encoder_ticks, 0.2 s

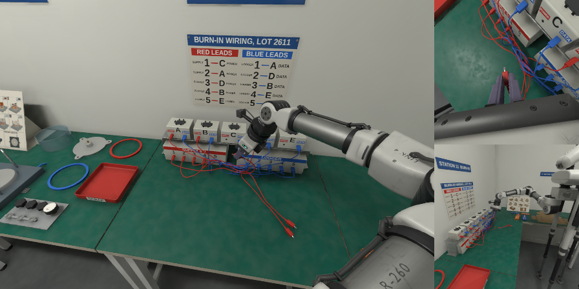R joints 62 108 -95 103 118 -58 -27, 779 -2 197, 21 38 -90, 88 -47 0, 11. Torso joints 655. Base. Head 7 39. Camera 255 11 658, 77 10 -63, 13 -99 0
2749,3281,962,3217,3395,1393,1740,11,655,0,0,2048,2130,2488

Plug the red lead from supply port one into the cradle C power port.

2726,3278,964,3258,3237,1452,2085,0,654,0,0,2048,2130,2488
